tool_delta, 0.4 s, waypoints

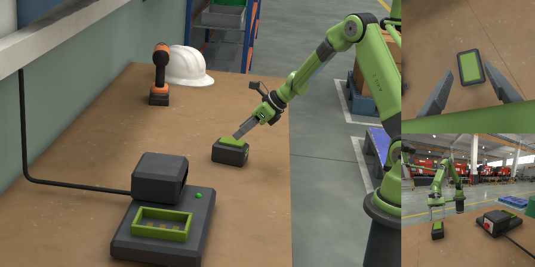R 165 640 1626, -61 76 21, 32 0 95, 69. Camera 744, 3 37 93, 100 -7 0

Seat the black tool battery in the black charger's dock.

R496503506499500501535
